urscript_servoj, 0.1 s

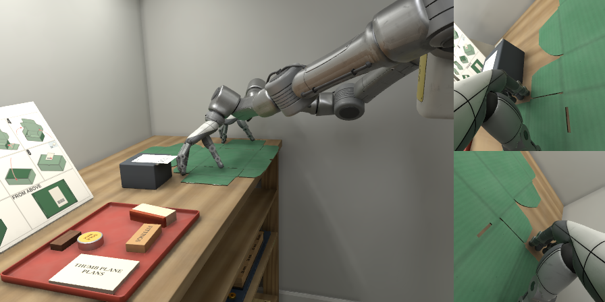R joints 40 31 -23 69 21 -66 7, 788 -399 868, -1 -29 -96, 99 15 -6, 104, tips 9 -10 133, 24 113 135, 7 113 135, -11 113 131. L joints 70 -11 -58 26 23 -93 87, 729 -14 868, -24 18 -95, -73 -68 5, 104, tips 9 10 133, 23 -112 135, 7 -113 135, -11 -113 131. Torso joints 779. Base. Camera 126 950 1226, 45 -85 -26, -89 -46 -4
servoj([0.6917, 0.5458, -0.4030, 1.2001, 0.3735, -1.1465, 0.1222]) # right
rq_move(0) # right
set_thumb([0.009, -0.010, 0.133]) # right
set_index([0.024, 0.113, 0.135]) # right
set_middle([0.007, 0.113, 0.135]) # right
set_ring([-0.011, 0.113, 0.131]) # right
servoj([1.2194, -0.1834, -1.0065, 0.4488, 0.3934, -1.6234, 1.5152]) # left
rq_move(0) # left
set_thumb([0.009, 0.010, 0.133]) # left
set_index([0.023, -0.112, 0.135]) # left
set_middle([0.007, -0.113, 0.135]) # left
set_ring([-0.011, -0.113, 0.131]) # left
set_torso([0.779])
set_base([0.000, 0.000, 0.0000])

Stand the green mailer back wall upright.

servoj([0.6588, 0.5541, -0.3990, 1.2487, 0.3652, -1.1655, 0.1318]) # right
set_index([0.025, 0.112, 0.135]) # right
servoj([1.1892, -0.1508, -1.0490, 0.5582, 0.4292, -1.6752, 1.5551]) # left
set_index([0.026, -0.113, 0.135]) # left
set_base([0.000, 0.000, 0.0001])
